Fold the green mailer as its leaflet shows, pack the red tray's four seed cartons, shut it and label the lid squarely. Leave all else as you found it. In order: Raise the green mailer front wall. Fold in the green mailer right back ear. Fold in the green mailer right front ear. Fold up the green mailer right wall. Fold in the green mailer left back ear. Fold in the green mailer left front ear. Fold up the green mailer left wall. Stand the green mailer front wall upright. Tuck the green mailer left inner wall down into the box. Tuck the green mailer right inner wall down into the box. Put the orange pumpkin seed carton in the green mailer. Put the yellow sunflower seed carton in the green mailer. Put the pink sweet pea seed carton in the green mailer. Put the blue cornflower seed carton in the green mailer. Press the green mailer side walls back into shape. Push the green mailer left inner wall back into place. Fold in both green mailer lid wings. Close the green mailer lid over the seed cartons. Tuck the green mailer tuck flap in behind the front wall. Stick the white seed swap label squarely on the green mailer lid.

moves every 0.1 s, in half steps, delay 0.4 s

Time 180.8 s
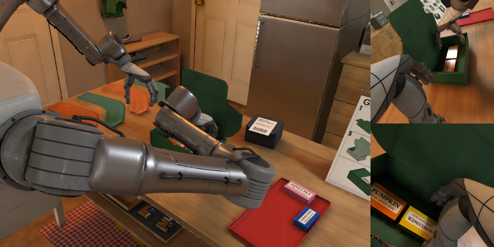C530 R513657489500600501565499576096t509495634i525607636m507607636r489608632e534615388 L458640529499598482400500509075t511495634i525404636m506403635r488402632e370537517

R558494437499460502500
R558496437500462500500
R557498439500462500500
R559500440499462502500
R566500443499462502500e507442437
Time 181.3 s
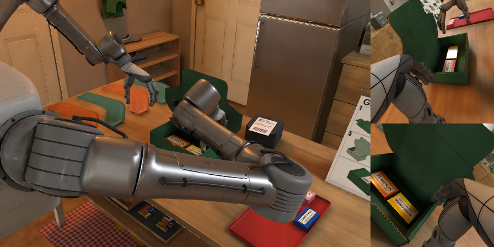C530 R522646473501600500540499592096t509495634i525607636m507607636r489608632e545603366 L458640529499598482400500509075t511495634i525404636m506403635r488402632e370537517

R576500446500462500500
R585502451500462500500
R592506455499462502500
R598506460500462500500
R600506462500462500500
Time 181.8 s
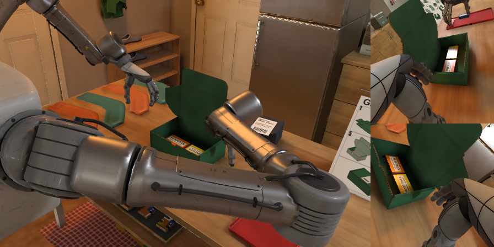C530 R537646458501600500505500600096t509495634i525607636m507607636r489608632e548591344 L458640529499598482400500509075t511495634i525404636m506403635r488402632e370537517

R600508462500462500500
R600508462498460499500
R598508462498460499500
R595506463498462499500
R595508465499464497500
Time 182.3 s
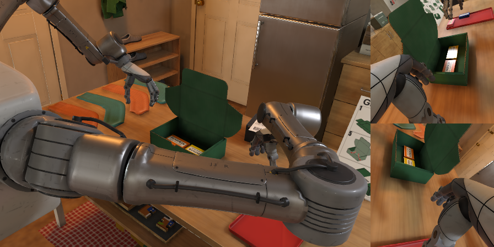C530 R562648446500600501471500596096t509495634i525607636m507607636r489608632e548583339 L458640529499598483400500509075t511495634i525404636m506403635r488402632e370537517

R581508469499468497500
R544504481496480499500
R511500491
hold
hold
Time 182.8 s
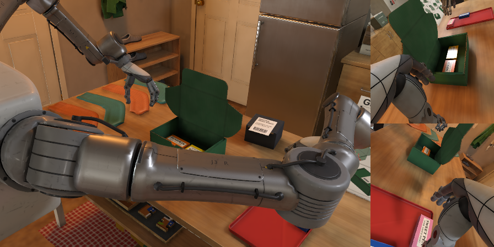C530 R586650438500600502442499582096t509495634i525607636m507607636r489608632e549589354 L458640529499598483400500509075t511495634i525404636m506403635r488402632e370537517

hold
hold
R495498502
R493498502
hold
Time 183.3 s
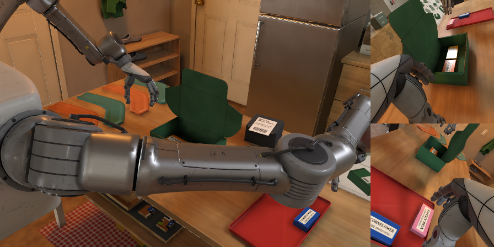C530 R595651434500600501433499574096t509495634i525607636m507607636r489608632e548589363 L458640529499598483400500509075t511495634i525404636m506403635r488402632e370537517

hold
hold
R493502502
R475526517
R460554531e496528518
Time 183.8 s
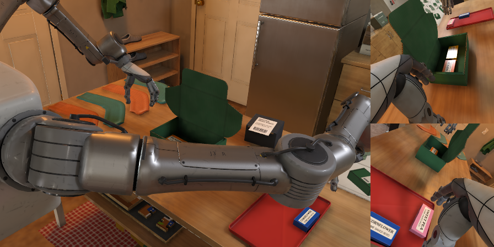C530 R595651435500600500433500574096t509495634i525607636m507607636r489608632e548589363 L458640529499598482400500509075t511495634i525404636m506403635r488402632e370537517

R464568530e492534525
R477566517e490538528
R490556505e490532528
R494544500
R496522499
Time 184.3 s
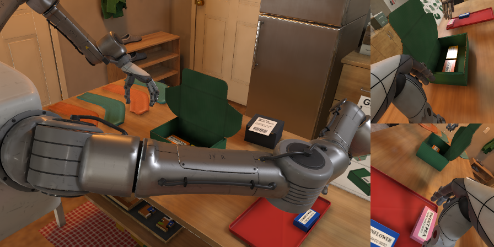C530 R590659439500600500433500574096t509495634i525607636m507607636r489608632e547592364 L458640529499598482400500509075t511495634i525404636m506403635r488402632e370537517

hold
hold
hold
hold
hold
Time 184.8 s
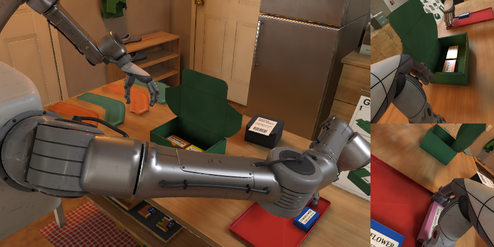C530 R588671441500600500433500574096t509495634i525607636m507607636r489608632e546599367 L458640529499598482400500509075t511495634i525404636m506403635r488402632e370537517

R497496497
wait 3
Rt500502500i500498500m500497500r500498500
Rt501504500i500496500m500496500r500496500
Rm500496500
Rt501503500i500497500m500496500r500496500
Rt501503500i500497500m500495500r500496500
Rt501503500i500497500r500496500
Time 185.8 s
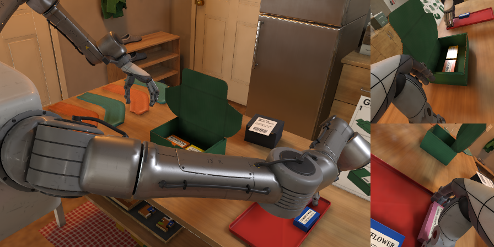C530 R588671440500600500433500574094t510496634i525606636m507606636r489607632e546599367 L458640529499598482400500509075t511495634i525404636m506403635r488402632e370537517

Rt501503500i500497500m500495500r500496500
Rt500499500i500497500m500501500r500496500
Ri500497500m500501500r500496500
Ri500497500r500501500
Ri500496500
hold
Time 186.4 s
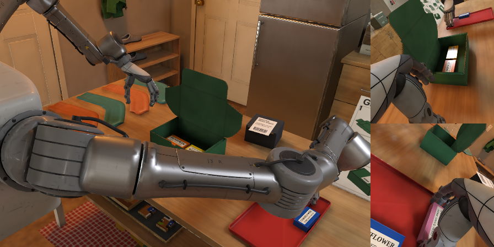C530 R588671440500600500433500574083t510501634i525600636m506600636r489600632e546599367 L458640529499598482400500509075t511495634i525404636m506403635r488402632e370537517

Rt500505501i500499500m500499500
Rt500512501i499496500m500497500r500499500
Rt501519501i499492501m500495500
Rt500517500i499490500r500498500
Rt500517500i499488500m500495499
Rt500516500m500494499r500498500
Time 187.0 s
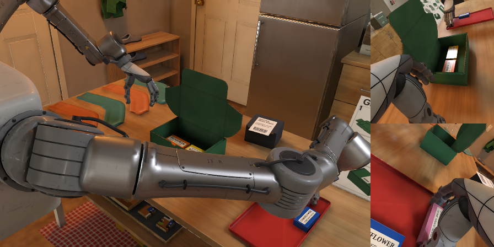C530 R588671440500600500433500574084t510498634i525597636m506600636r489600632e546599367 L458640529499598482400500509075t511495634i525404636m506403635r488402632e370537517

Rt500516500r500498500
Rt500516500m500496500r500498500
R496478499t500517500
R496446499t500517500r500498500
R489420501t499517500
R477412505500498500500t499517500
R451428515t499517500e508468477
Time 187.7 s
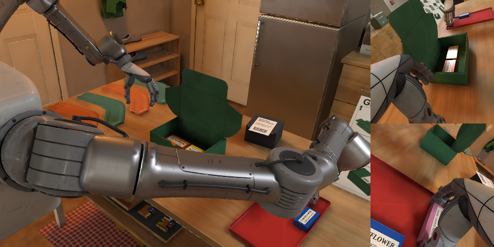C530 R588671440500600500433500574080t511502634i525597635m506598635r489599631e546599367 L458640529499598482400500509075t511495634i525404636m506403635r488402632e370537517

R419454527499496502500t499517500e505476474
R399474535501496503500t499517500
R391482539501496503500t499517500
R390484538502494501500t499517500
R388486537t499517500e501498509
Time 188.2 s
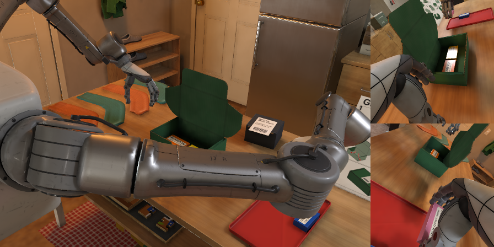C530 R581653443501600500432501573079t511502634i525597635m506598635r489598631e548591359 L458640529499598482400500509075t511495634i525404636m506403635r488402632e370537517

R391488541501496503500t499517500e500498519
R396490549501496503500t498517500
R401494559502494501500t498517500
R405496567500494500500t498517500
R408500570t498517500e490512573
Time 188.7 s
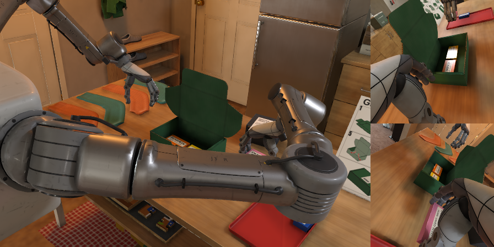C530 R553648453501600500429501571079t511502634i525597635m506598635r489598631e549588354 L458640529499598482400500509075t511495634i525404636m506403635r488402632e370537517

R411500573502496501500t498517500e486512578
R413500574502496501500t498517500e481516578
R413500574t498517500e477514585
R413504574502498501500t498517500e473512586
R414502576t498517500
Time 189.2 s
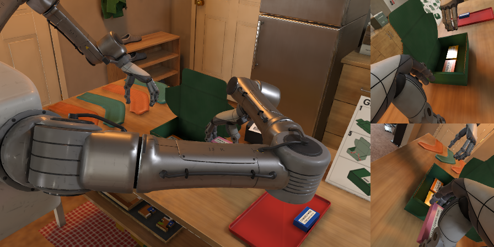C530 R528648470500600499426501568079t511502634i525597635m506598635r488598631e547590366 L458640529499598482400500509075t511495634i525404636m506403635r488402632e370537517

R415504574t498517500
R417502575t497517500
R434502557t497517500
R467500527t497517500
R494498504t497517500
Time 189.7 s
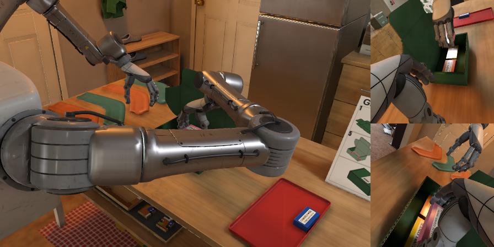C530 R506649491500600500425500566079t511502634i525597635m506598635r488598631e541593388 L458640529499598482400500509075t511495634i525404636m506403635r488402632e370537517

Rt497517500
Rt497516500
Rt497516500
Rt497517500i500490500
R501498496t497517500
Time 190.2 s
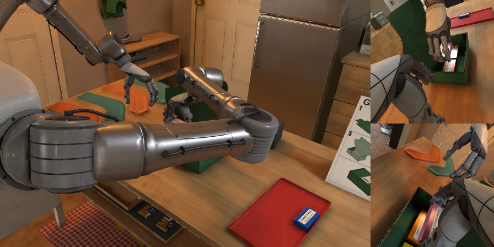C530 R495650501500600500425500566079t511502634i525597635m506598635r488598631e535595401 L458640529499598482400500509075t511495634i525404636m506403635r488402632e370537517

Rt497517500
R501498496t496516500
Rt497518499i499493500m501490499r501497500
Rt497517499i499497500m501487499
R499504497t496518499r501495500
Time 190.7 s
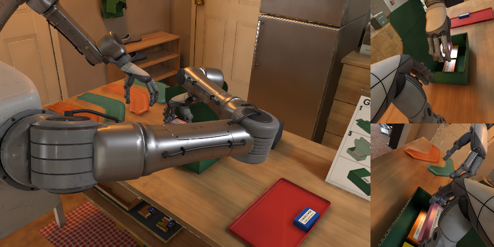C530 R495650501500600500425500566079t511502634i526596635m506598635r488598631e535595400 L458640529499598482400500509075t511495634i525404636m506403635r488402632e370537517

R496528499t496518499
R496552499t496518499e489526509
R496560499t496518499
R498552499t496518499
R496538499t496518499
R497526497t496518499
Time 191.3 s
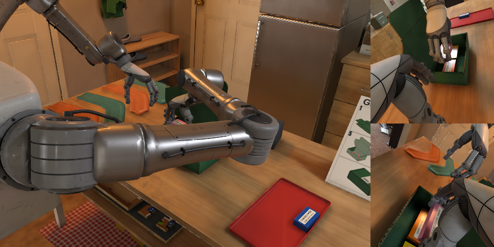C530 R495652501500600500425500566073t511504634i525588636m506600635r489599631e534596400 L458640529499598482400500509075t511495634i525404636m506403635r488402632e370537517

R499512497t496518499
Rt496518499
Rt495518499
Rt495518499
Rt496513500i499499500m500491500r500496500
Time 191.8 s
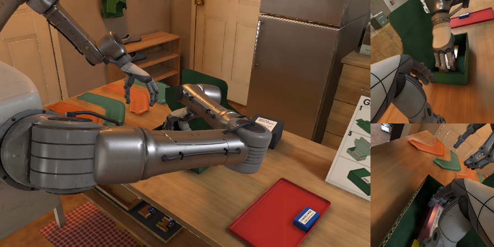C530 R494665501500600500425500566073t511504634i525588636m506600635r489599631e532603401 L458640529499598482400500509075t511495634i525404636m506403635r488402632e370537517

Rt499504500m500497500r500499500
Rt500499500i500501500m500501500r500501500
hold
Ri500502500m500501500r500501500
Rt500499500i500502500m500501500r500501500
Rt500498500i500504500m500503500r500503500
Rt499494500i500509500m500507500r500506500
Rt499493500i500514500m500508500r500508500
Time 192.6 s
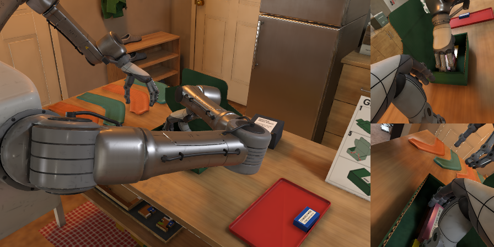C530 R494665501500600500425500566077t511502634i526589636m506601635r489600631e532603401 L458640529499598482400500509075t511495634i525404636m506403635r488402632e370537517

Rt499496500i499513500m500505500r500505500
Rt500499500i499507500r500501500
Rt500501500r500498500
Rt500501500
Rm501501499
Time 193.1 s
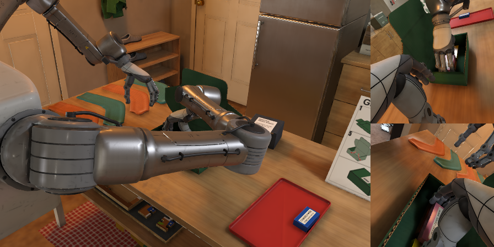C530 R494665501500600500425500566093t510495634i526601636m506608636r488608631e532603401 L458640529499598482400500509075t511495634i525404636m506403635r488402632e370537517

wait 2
R499492496
R500466494
R505436491m500501500
R519420475500504500500m499499500
R535424455500508500500m499498501e535456455
R553450438500520500500m500497500e541466431
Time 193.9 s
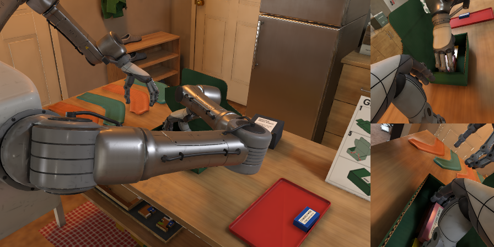C530 R494665501500600500425500566095t510496634i525605636m507609635r488607631e532603401 L458640529499598482400500509075t511495634i525404636m506403635r488402632e370537517

R565474429499530502500m500497500e539482416
R568492426497536501500m500498500e535490411
R568496426497536501500
R565494427500536500500
R565494427500536500500
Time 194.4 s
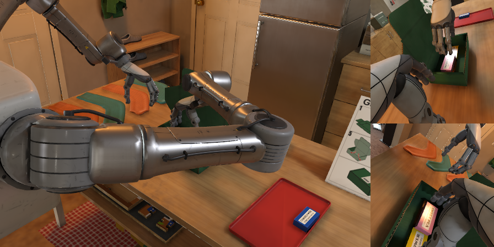C530 R503648491501600501432500573094t510496634i525605636m506607635r488607631e540593391 L458640529499598482400500509075t511495634i525404636m506403635r488402632e370537518

R565494429500536500500
R565496429500536500500
R565498429500536500500
R564498431497536501500
R561500432497536501500
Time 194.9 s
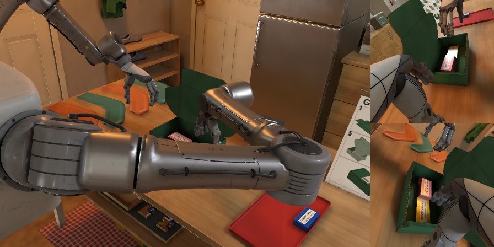C530 R521647472500600501460499592093t510496634i525605636m506606635r488607631e548590365 L458640529499598482400500509075t511495634i525404636m506403635r488402632e370537517

R559504434498536499500e495486435
R558504435501536498500
R559504438501536498500
R558506437500536500500
R558506437500536500500
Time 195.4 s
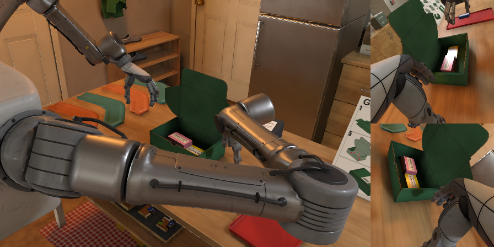C530 R538647454499600500493500600093t510496634i525605636m506606635r488607631e548588343 L458640529499598482400500509075t511495634i525404636m506403635r488402632e370537517

R558506437498536499500
R558506437498536499500
R558506437500536500500
R558506437500536500500
R558506437499538497500
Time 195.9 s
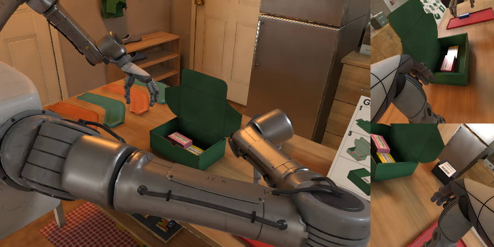C530 R554648438500600501526499596093t510496634i525605636m506606635r488607631e545585326 L458640529499598482400500509075t511495634i525404636m506403635r488402632e370537518

R558504437499538497500
R558506437500536500500e490482475
R554504442500534500500e491484482
R532502462498522499500
R509500486
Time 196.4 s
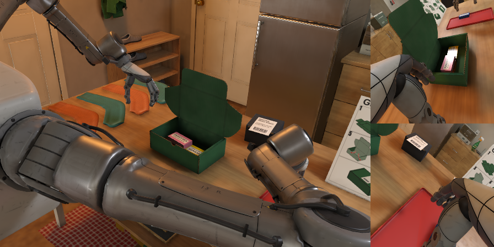C530 R570650421500600500557500582093t510496634i525605636m506606635r488607631e541581314 L458640529499598482400500509075t511495634i525404636m506403635r488402632e370537518

hold
hold
hold
hold
R496496501
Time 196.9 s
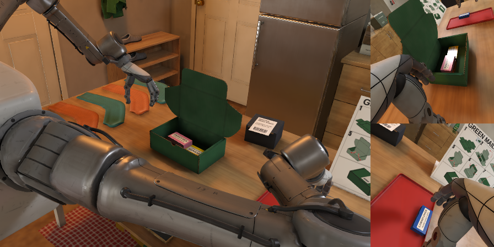C530 R579651411499600500572500569093t510496634i525605636m506606635r488607631e539578309 L458640529499598483400500509075t511495634i525404636m506403635r488402632e370537518

R495496502
hold
hold
R496498499
R499504502501498498500t500502500m500498500r500498500
R518528517501490498500i500501500m500499500r500497500
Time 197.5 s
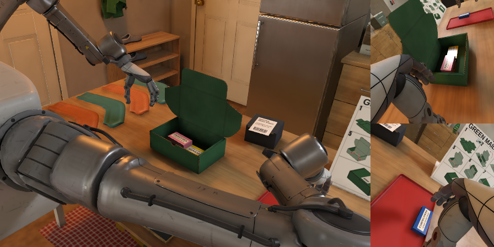C530 R579651412500600500572500569093t510496634i525605636m506606635r488607631e539578310 L458640529499598483400500509075t511495634i525404636m506403635r488402632e370537518

R536554531500484500500t500506501i500498500m500498500r500497500
R534568531500486500500t500502500i500500499r500499500
R519568517501492498500i500499500r500499500
R504556506t500506500i500498500m500497500
R498542499t500499500i500498500m500499500
R496522499
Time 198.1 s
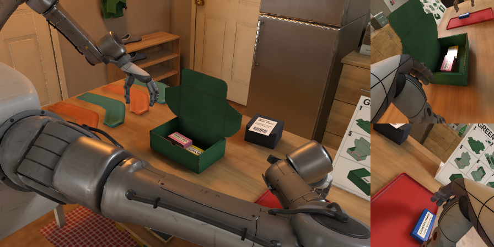C530 R584659416500600500566500575088t510500634i525605636m506604635r489604631e541583314 L458640529499598483400500509075t511495634i525404636m506403635r488402632e370537518

hold
hold
hold
Rt500501500i500498500m500498500r500498500
Rt501504500i500495500m500495500r500495500
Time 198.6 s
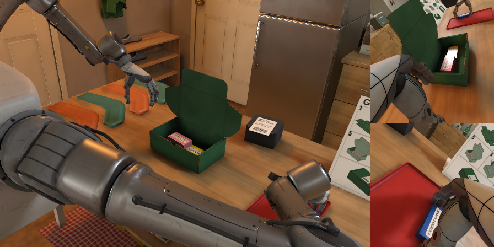C530 R586671418500600500565500576085t510501634i525603635m506602635r489603631e541593317 L458640529499598483400500509075t511495634i525404636m506403635r488402632e370537517

Ri500495500m500495500r500495500
R498498499t501504500i500495500m500495500r500495500
Rt501504500i500495500m500495500r500495500
Rt501504500i500495500m500495500r500495500
Rt501504500i500495500m500495500r500495500
Rt499500500i500499500m501500500r500495500
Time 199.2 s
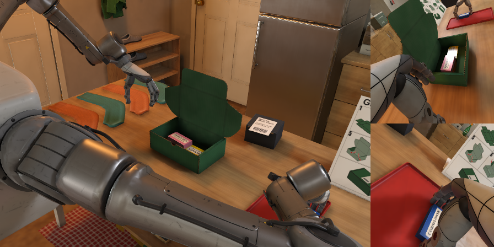C530 R586671418501600500565499576079t511503634i525599635m506599635r489599631e541593317 L458640529499598482400500509075t511495634i525404636m506403635r488402632e370537518

Rt500507500i500497500m500499500r500496500
Rt501515500i500493500m500498500
Rt501520499i500491500m500495499
Rt501518499i499491500
Rt501519499i499490500m500492499r500497500
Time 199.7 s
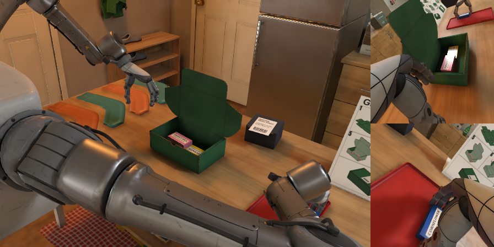C530 R586671418501600500565499576073t511505634i525594635m506594635r489592631e541593317 L458640529499598482400500509075t511495634i525404636m506403635r488402632e370537518

Rt501518499m500489499
R498492499t501518499m500488499
R498464499t500518499i499497500m501488499r501495500
R496434501t500518499
R487420506t500518499
